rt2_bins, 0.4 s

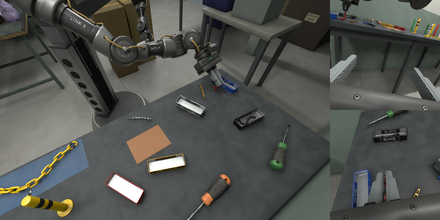R 756 -194 66, 63 -46 -62, -59 -81 -1, 6. L 340 94 -16, 38 -92 -7, -92 -38 0, 110. Camera 668 -718 507, -19 59 -78, 97 23 -6

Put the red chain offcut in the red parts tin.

0 127 133 161 128 128 162 255 128 128 128 128 128 128 0
